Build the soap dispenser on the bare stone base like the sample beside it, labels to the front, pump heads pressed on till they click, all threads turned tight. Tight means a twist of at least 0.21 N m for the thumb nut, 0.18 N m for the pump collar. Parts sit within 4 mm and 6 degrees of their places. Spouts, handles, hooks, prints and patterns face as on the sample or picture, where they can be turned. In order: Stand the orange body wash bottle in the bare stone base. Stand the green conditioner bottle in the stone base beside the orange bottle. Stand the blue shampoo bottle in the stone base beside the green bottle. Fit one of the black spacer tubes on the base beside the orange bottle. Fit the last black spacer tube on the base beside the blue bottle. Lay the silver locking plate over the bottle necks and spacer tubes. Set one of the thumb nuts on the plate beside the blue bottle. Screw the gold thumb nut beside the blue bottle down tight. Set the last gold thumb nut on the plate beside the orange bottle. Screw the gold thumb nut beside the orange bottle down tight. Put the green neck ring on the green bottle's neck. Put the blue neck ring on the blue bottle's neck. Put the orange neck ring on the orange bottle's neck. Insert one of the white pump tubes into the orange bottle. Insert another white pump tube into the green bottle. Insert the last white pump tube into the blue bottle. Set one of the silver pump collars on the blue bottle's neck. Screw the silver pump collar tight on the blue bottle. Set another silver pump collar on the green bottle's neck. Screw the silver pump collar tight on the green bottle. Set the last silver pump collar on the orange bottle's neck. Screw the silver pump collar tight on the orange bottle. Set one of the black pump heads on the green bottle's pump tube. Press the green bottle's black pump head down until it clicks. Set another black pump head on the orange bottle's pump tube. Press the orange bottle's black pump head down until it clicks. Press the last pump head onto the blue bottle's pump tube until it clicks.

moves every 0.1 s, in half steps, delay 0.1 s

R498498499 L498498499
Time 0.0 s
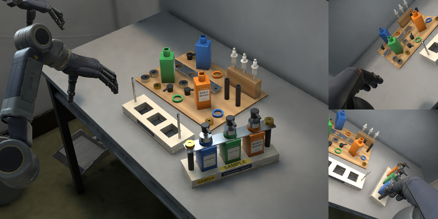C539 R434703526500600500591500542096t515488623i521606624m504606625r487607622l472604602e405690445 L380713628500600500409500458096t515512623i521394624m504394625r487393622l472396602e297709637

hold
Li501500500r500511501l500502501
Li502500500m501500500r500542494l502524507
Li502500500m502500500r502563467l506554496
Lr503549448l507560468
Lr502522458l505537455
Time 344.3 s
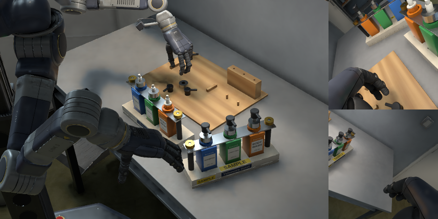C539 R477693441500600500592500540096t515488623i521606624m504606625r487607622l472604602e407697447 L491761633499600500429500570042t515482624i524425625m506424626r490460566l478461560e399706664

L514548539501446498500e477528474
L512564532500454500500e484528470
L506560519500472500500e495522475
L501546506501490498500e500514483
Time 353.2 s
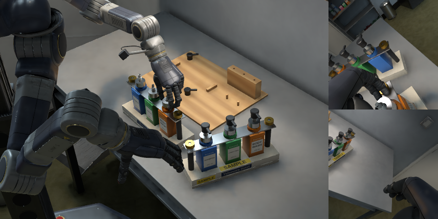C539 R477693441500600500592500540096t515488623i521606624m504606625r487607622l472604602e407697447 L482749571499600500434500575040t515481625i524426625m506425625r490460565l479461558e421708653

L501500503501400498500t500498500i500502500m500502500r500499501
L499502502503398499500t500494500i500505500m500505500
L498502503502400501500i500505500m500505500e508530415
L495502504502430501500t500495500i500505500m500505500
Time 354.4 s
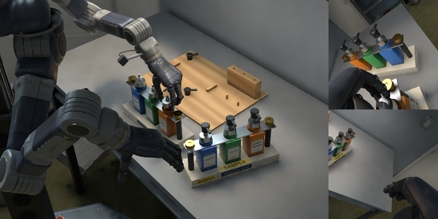C539 R477693441500600500592500540096t515488623i521606624m504606625r487607622l472604602e407697447 L482749571500600501429499570027t516474624i524431625m506431625r490460563l479460556e415714648

L497502501499602502500r500500497l500500498
L499500502499602502500r500500497l500500498
L499500502499602502500
L497500501499602502500r500499497l500499498
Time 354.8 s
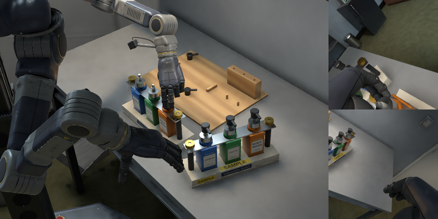C539 R477693441500600500592500540096t515488623i521606624m504606625r487607622l472604602e407698447 L482749571500600501507499600027t515474624i524432625m506432625r490460559l479460553e435698653

L497500501499600502500t500484496i498510498m500509497
L497500501499600502500t500493499i499504499m500504499r500500499l500500499
L496500499500600500500t501500500i500499500m500499500r500501502l500501501e573458426
L496498499500572500500t500501500i500498500m500498500
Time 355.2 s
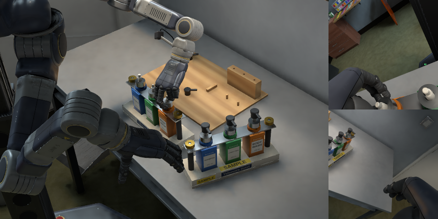C539 R477693441500600500592500540096t515488623i521606624m504606625r487607622l472604602e407698447 L482750571500600500567500575028t515475624i524432626m506432625r491459557l478459552e447692644

L497498501500530500500t500502500i500497500m500497500
Lt499503500i500496500m500496500
Lt499504500i500496500m500496500r500500502l500500502
Lr500500503l501501503
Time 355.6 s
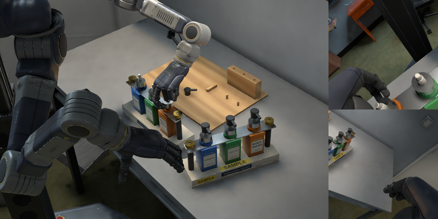C539 R477693441500600500592500540096t515488623i521606624m504606625r487607622l472604602e407698447 L482749571500600500582500558037t515479625i524427626m506427626r491460560l478460554e454688637

Lr500500504l501502503
L498500499500488500500t500501500r499499503l501501503
L499500502500450500500r499499503l500500502
L498498503500416500500r500500502e443530565
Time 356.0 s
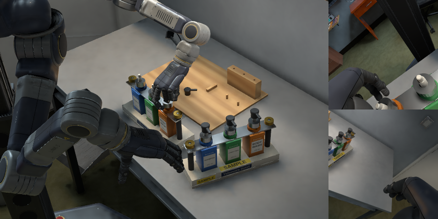C539 R478694441500600500592500540096t515488623i521606624m504606625r487607622l472604602e407698447 L482750570500600501571500571040t515480625i524426626m506425626r490459564l479462558e451691640

L497498505500402500500r500500502l500500501
L498498503500400500500l500500501e426536561
L497498501498400499500r500500501l500500501
L497498501500400500500
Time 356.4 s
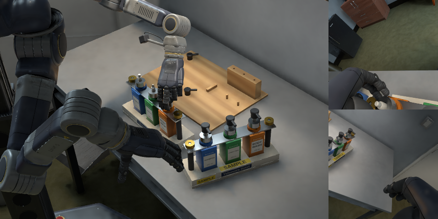C539 R477693442500600500592500540096t515488623i521606624m504606625r487607622l472604602e406698447 L482750571500600501513499599040t515481625i524426626m506425626r490460566l479461559e439696651

L497500501500402500500
L497500501500404500500
L497498501500404500500
L499498502500400500500
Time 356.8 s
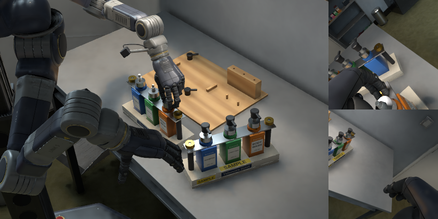C539 R477693441500600500592500540096t515488623i521606624m504606625r487607622l472604602e407698447 L482749571499600500443500582040t515481625i524426626m506425626r490460566l478461559e424705655

L499500502501398498500
L501500503501398498500t500494500i500506500m500505500
L499502502502400501500e489544410
L498502503502410501500t500495500i500506500m500505500
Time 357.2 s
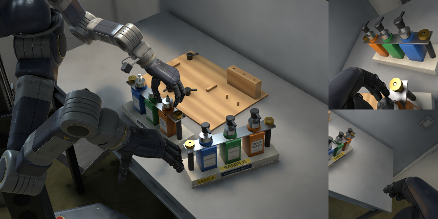C539 R477693441500600500592500540096t515488623i521606624m504606625r487607622l472604602e407698447 L482749570500600499401500510032t515477625i524430626m506429626r490460566l478461559e412721636

L497502505503446499500t500500499m500506500
L497504505503492499500i499501500
L498502503502544501500t501495499i499503499m500501499e490492532
L496502502502582501500t501486497i499506498m500502498r500500498l501499499
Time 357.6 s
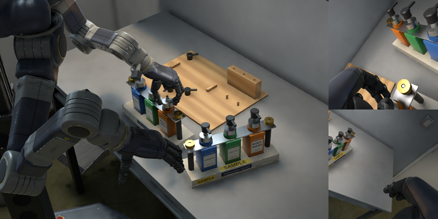C539 R478694441500600500592500540096t515488623i521606624m504606625r487607622l472604602e407698447 L482749570500600499400500494030t515478624i524432626m506433626r490460566l478461559e413723631

L496500502500598500500t501480496i499509498m500505498r500500497l501499497e510460585
L496500502500600500500t501481495i499510497m500507497r500500497
L496500502500602500500m500508497r500500497l501500497
L496500502499602502500t500484496i498511497r500500497
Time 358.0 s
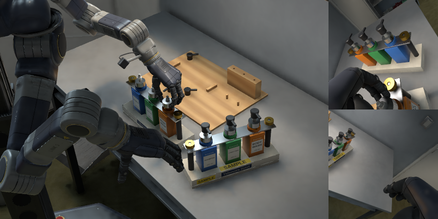C539 R477693441500600500592500540096t515488623i521606624m504606625r487607622l472604602e407698447 L482750571500600501428500569027t516474624i524432625m506432625r490460562l479461556e418711651

L498500503499598502500r500500497l500500498
L498500503499596502500r500500497l500500498
L497500501500598500500
L497498501500600500500t501483496i499511498r500499497l500499498
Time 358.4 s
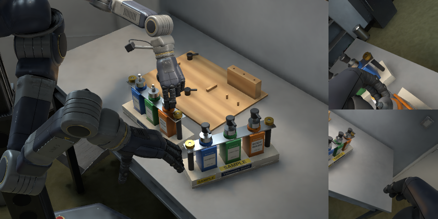C539 R477693441500600500592500540096t515488623i521606624m504606625r487607622l472604602e407698447 L482750571500600501483499599027t515474624i524432625m506432625r490460559l479461554e430699657

L497498501499602502500
L497500501499602502500t501487497i499508498m500506498
L497500501500602500500t500496499i499502499m500502499r500501501l500501501
L497498501498594499500t500501500i500499500m500499500e565462428
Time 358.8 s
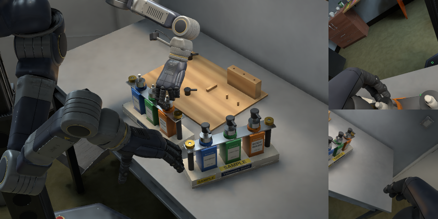C539 R478693441500600500592500540096t515488623i521606624m504606625r487607622l472604602e407698447 L482750571500600501557500582027t514475624i524432626m506432625r490459557l479460552e445692647

L497498501498556499500t500502500i500498500m500498500
L498498503500510500500t500502500i500496500m500496500
L498500503500460500500t500503500i500496500m500496500
L498500503500422500500e451528561
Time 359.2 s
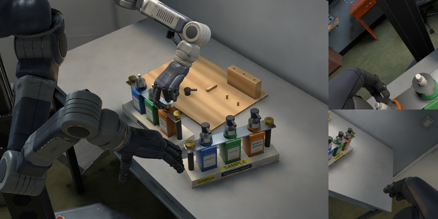C539 R477693441500600500592500540096t515488623i521606624m504606625r487607622l472604602e407698447 L482750571500600500577500563034t514478624i524429625m506429625r491460558l478461553e454688637

L498498503500404500500t500502500i500498500r500500502l501500502
L496498502500400500500m500499500l501501502
L497500501500400500500r500499504l500500505e426530554
L498500499501400498500t501501500r500500504
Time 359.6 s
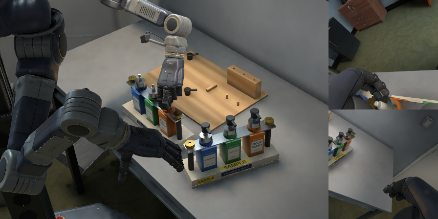C539 R477693442500600500592500540096t515488623i521606624m504606625r487607622l472604602e407697447 L482750571500600500507500600038t514480624i524426626m506426625r491460561l479461556e436696654

L497498501500404500500r499499503
L496498499500408500500r499500502l500500502
L497500501500408500500r500500502
L499498502500406500500
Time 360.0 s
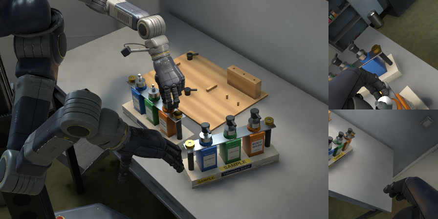C539 R477693441500600500592500540096t515488623i521606624m504606625r487607622l472604602e407697447 L482750571499600500440499580039t515480624i524426626m506426625r490460565l478461559e423704656

L499498502500402500500
L501500503501400498500t500498500i500502500m500501500
L501500503503400499500t500495500i500505500m500504500
L498502503502400501500i500505500
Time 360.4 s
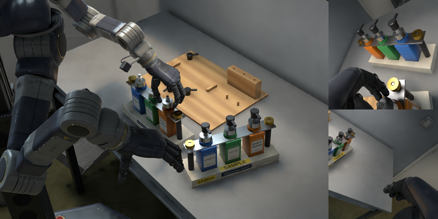C539 R477693441500600500592500540096t515488623i521606624m504606625r487607622l472604602e407697447 L482749571500600499404500527037t515480624i524427626m506427625r490460566l478461559e415716645

L495504504502428501500t500496500i500506500m500504500
L497504505503470499500t500501500i500506500m500504500
Li500501500m500504500
Lm500505500
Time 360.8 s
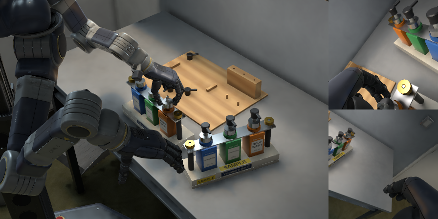C539 R477693441500600500592500540096t515488623i521606624m504606625r487607622l472604602e407697447 L482749571501600499401500486031t515479625i524433626m506432625r490460566l478461559e414722631

L496502502502500501500i500499499m500505500
Lt500495499i499505499m500501499
L496500499500512500500t500490498i499508498m500502498r500500498l501499498e501496513
L497500501500550500500t501486497i499508499m500504498r500500497
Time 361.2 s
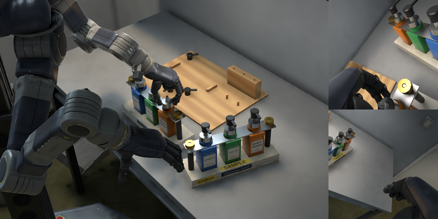C539 R477693441500600500592500540096t515488623i521606624m504606625r487607622l472604602e407697447 L482750571500600500401500487029t515478624i524432625m506434625r490460566l478461559e415722631

L496500502500586500500l501500497e491474572
L494500501500600500500r500500497l500500498
L496500502499600502500i499509498m500505498r500500497l500500498
L494502501499598502500t501487497i499511497m500507497r500500497l500500498
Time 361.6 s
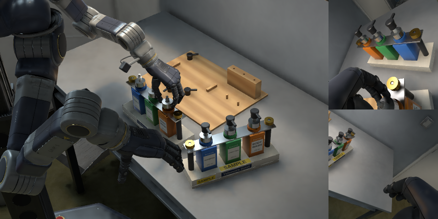C539 R477693441500600500592500540096t515488623i521606624m504606625r487607622l472604602e407698447 L482750571500600501412500548028t515475624i524432626m506433625r490460562l479460556e415716645

L494502501499596502500t501485497i498512497m500508497r500500497l501499498
L494500501499594502500l500499498
L495500504500592500500r500499498l500499498
L495500504500594500500r499499498l500500498
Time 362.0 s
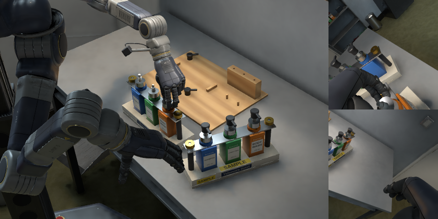C539 R478693441500600500592500540096t515488623i521606624m504606625r487607622l472604602e407698447 L482750571500600500465500594027t514475624i524432626m506433625r491460559l479459553e427700658

L495500504500598500500
L496500502499602502500t503485496i499513496r500499499l500499498
L495500504501602503500t502488497i499510497m500507498r500499499l500499499
L495500504502602501500t501495499i499504499m500503499e576464426
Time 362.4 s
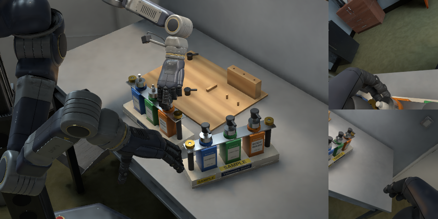C539 R477693441500600500592500540096t515488623i521606624m504606625r487607622l472604602e406698447 L482750571500600500538500593027t514475624i524432626m506433625r490459557l478459551e441693651

L495500504502598501500t500501500i499499500m500499500r500501501l500501501
L495500504502562501500t500502500i500498500m500498500r500501501
L495500504502516501500t501503500i500497500m500497500
L497498505501466498500t501504500i500496500m500496500e482508526
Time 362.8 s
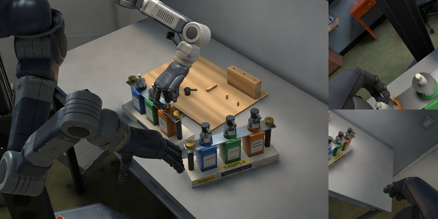C539 R478694441500600500592500540096t515488623i521606624m504606625r487607622l472604602e407698447 L482750571500600500581500559032t513477624i524430626m506431625r490459557l478459552e454687638

L498498503501426498500t501504500i500495500m500495500r500500503l501501503
L497500501500406500500t501502500e438530569
L497498501500400500500i500499500
L497498501500400500500r500499504l500500502
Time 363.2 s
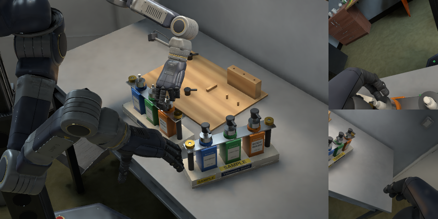C539 R477693442500600500592500540096t515488623i521606624m504606625r487607622l472604602e407698447 L482750571500600501536499593040t515481624i524425626m506425625r490459560l479460555e445691648

L498498499498402499500r500500504e435522545
L496500499500406500500m500501500r500500503l500500502
L496500499500410500500r500500502l500500502
L497498501500410500500r500500502
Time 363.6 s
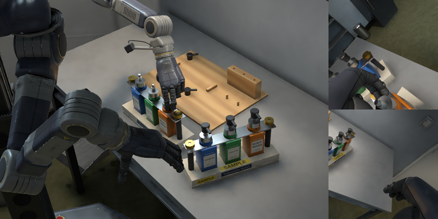C539 R477693441500600500592500540096t515488623i521606624m504606625r487607622l472604602e407697447 L482750571500600501457499590040t515481624i524425626m506426625r490459564l478460557e428698658

L499498502498408499500l500500502
L501498503498404499500r500501501
L501500503500400500500
L501500503503398499500t500496500i500506499m500505500
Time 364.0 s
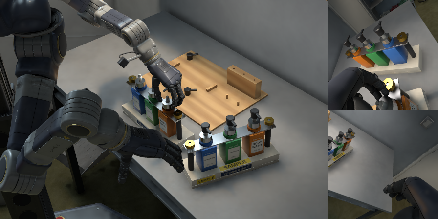C539 R477693441500600500592500540096t515488623i521606624m504606625r487607622l472604602e407697447 L482750571500600499413500549040t515481624i524425626m506426625r490460566l478461559e419710652

L499502502504398501500e497550403
L498502503502422501500t500496500i500506500m500505500
L497504505502464501500t500496500i500504500m500505500
L497504505503514499500t500501500i500504500m500505500
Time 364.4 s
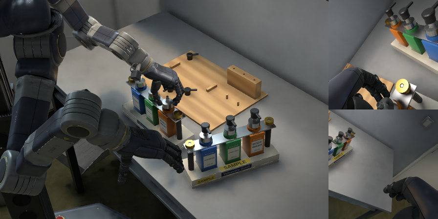C539 R477694441500600500592500540096t515488623i521606624m504606625r487607622l472604602e407697447 L482750570500600499401500488031t515477624i524431625m506431625r490460566l478461559e416721634

L497502505503562499500t500498500i500502500m500501500e491484552
L495500504502590501500t501490498i499504499m500503498r500499498l501500499
L496500502499598502500t501482496i499507498m500505497r500500497l501500497e522442591
L496502499499600502500t501483496i499510497m500507497
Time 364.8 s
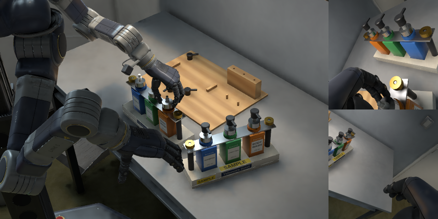C539 R477693442500600500592500540096t515488623i521606624m504606625r487607622l472604602e407697447 L482750571500600500410500544028t515475624i524431626m506433625r490460564l479460558e417714648

L496502499500600500500t501484496i499512497m500508498r500500497l501500498
L494500501499596502500r500500497l500500498
L494500501499590502500l500500498
L494500501499590502500r500500497l500500498
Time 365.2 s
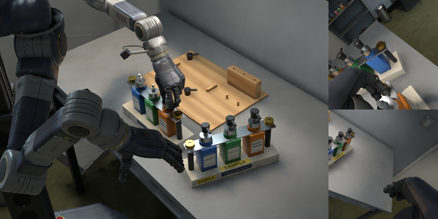C539 R478694441500600500592500540096t515488623i521606624m504606625r487607622l472604602e407697447 L483750571500600501461499592027t514474624i524431625m506433625r491460561l479460555e430696659

L494500501499592502500
L494500501499596502500i498512497r500499497l500499498
L493500503500600500500
L493500503500602500500t503488497i498509498m500506498
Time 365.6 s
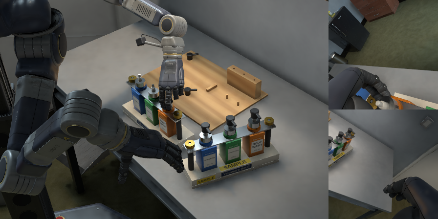C539 R477693441500600500592500540096t515488623i521606624m504606625r487607622l472604602e406698447 L483750571500600500521500598027t514474624i524431626m506433625r491459558l479460553e439692655

L493500503501602503500t501496499i500503499m500502499r500500501l500501501e572468424
L495500504501596503500t500501500i501499500m500499500r500501501
L495498504500560500500t501502500i501498500m500498500
L495498504500522500500t501503500i500497500m500497500
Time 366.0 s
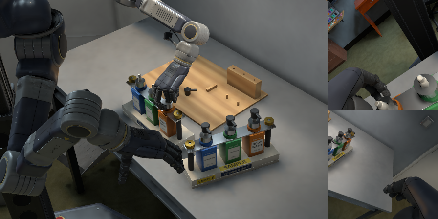C539 R478694441500600500592500540096t515488623i521606624m504606625r487607622l472604602e406698447 L482750570500600500579500561030t513476624i525430626m506432625r491460559l478460553e453686639

Lt501504500i500496500m500496500
Lt501504500i499496500m500495500r500500502l500500502
L498498499r499499505
Lm500498500
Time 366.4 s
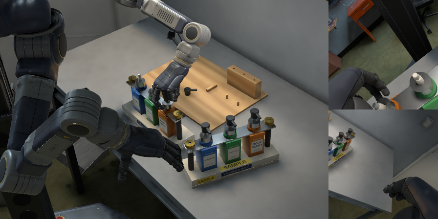C539 R477693442500600500592500540096t515488623i521606624m504606625r487607622l472604602e407698447 L482750571500600500582500558039t514480624i524426626m506426625r491460560l478461554e455686637

L499498497r500500504l500500502
L498498499r500500502
Lr500500502
Ll501500502
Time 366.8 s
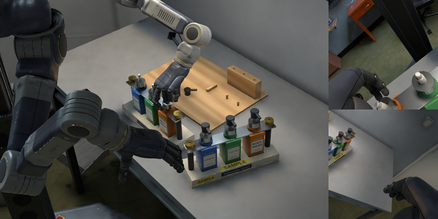C539 R477693441500600500592500540096t515488623i521606624m504606625r487607622l472604602e407698447 L482750570500600500582500557041t514481624i524425626m506425625r490460565l478461557e455685637

L497500501r500500501
hold
L497500501500476500500l500500502
L499498502500436500500l500500501e464516553
L498498503500410500500
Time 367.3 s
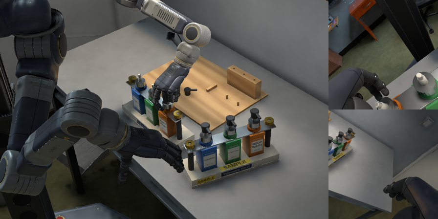C539 R477693441500600500592500540096t515488623i521606624m504606625r487607622l472604602e407698447 L482750570500600500577500563041t514481624i524425626m506425625r490460566l479461559e454686638

L497498505500402500500e435526572
L496498502500400500500
L497498501500400500500
L497500498500402500500e430540531
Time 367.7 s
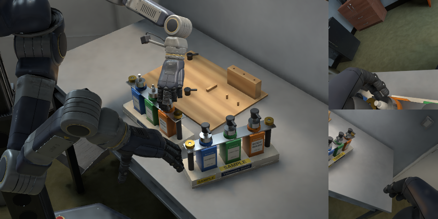C539 R477693442500600500592500540096t515488623i521606624m504606625r487607622l472604602e406698447 L482750571500600501516499599041t514481624i524425626m506425625r490460566l479461559e440692654

L498500499500406500500
L497498501500408500500e440554495
L497498501500406500500
L499500502501404498500
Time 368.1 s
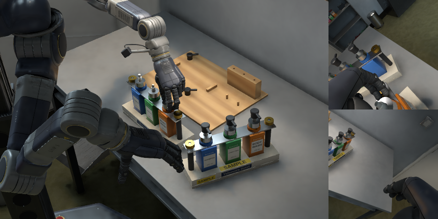C539 R477693441500600500592500540096t515488623i521606624m504606625r487607622l472604602e407698447 L482750570499600500440499580041t514481624i524425626m506425625r490460566l479461559e423705655

L501500503501402498500
L501500503503400499500t501496501i500505500m500505500
L499500504502398501500e490550405
L497502505502410501500t500496500i500506500m500505500
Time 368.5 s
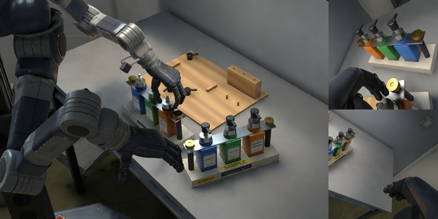C539 R477693441500600500592500540096t515488623i521606624m504606625r487607622l472604602e407697447 L482750570500600499404500528039t515480624i524426626m506426625r490460566l479461559e415717642

L497504505503450499500t500495500i500506500m500505500
L497504505503500499500t500495500i500506500m500505500
L498504503502550501500t500499500i500501500m500501500e491488540
L496502502502584501500t501492498i499503499m500503499r500500499l500500499
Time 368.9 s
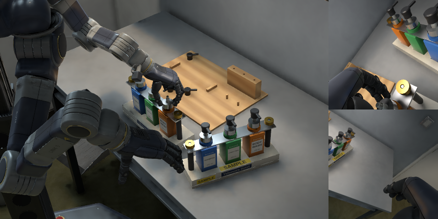C539 R478693441500600500592500540096t515488623i521606624m504606625r487607622l472604602e407697447 L483750570501600499400501491030t515477625i524433626m506432626r490460566l479461559e415721633

L496502502502596501500t501485496i499506498m500506497r500500497l500500497e516452589
L496502502500600500500t501481494i499509497m500508496l501500497
L496502502499600502500t500482495r500500497
L496500502499598502500t500482495i499510497m500509497r500500497l501499498
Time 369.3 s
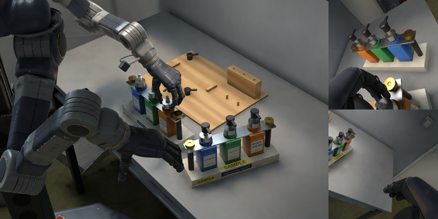C539 R477693442500600500592500540096t515488623i521606624m504606625r487607622l472604602e407698447 L482750570500600500422500563027t516475624i524433625m506432625r490460563l479461557e421707654

L498500503500594500500l500500498
L499500502500592500500r500500497l500500498
L499498502499596502500i498510498l500500498
L499498502499600502500r500499497l500499498
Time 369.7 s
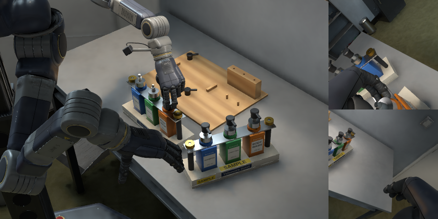C539 R477693441500600500592500540096t515488623i521606624m504606625r487607622l472604602e407698447 L482751571500600501482499598027t515475624i524433625m507432625r490460560l479460554e435694657

L500500500497600501500
L498500499498600499500t500486497i499508498m499507498l500500499
L497498501498600499500t500494499i500503499m500503499r500500501e571468425
L497498501500596500500t500501500i500499500m500499500r500501501l500501501
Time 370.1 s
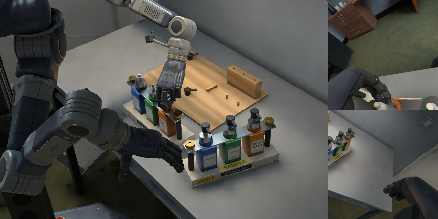C539 R477693441500600500592500540096t515488623i521606624m504606625r487607622l472604602e407698447 L482751571500600500546500589027t515475624i524433626m506432625r490459558l479460552e446691647

L498498499500562500500t500502500i500498500m501498500l500500501
L498498499500516500500t500503500i500497500m500497500
L498500503501466498500t499503500i500496500m500496500
L497500505501424498500t499503500i500495500m500496500r500500502l501501502e456522564
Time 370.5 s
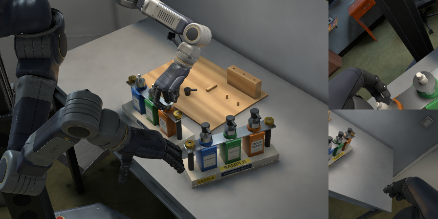C539 R478694441500600500592500540096t515488623i521606624m504606625r487607622l472604602e407697447 L482750570500600500580500559033t516479624i524431626m507430625r490460559l478460553e454686637

L498500503500404500500t500502500m500497500l501502503
L498498503498400499500r500499504l501502503e433526568
L497498501498402499500r500500504l500500502
L496498499500404500500r500500504l500500502
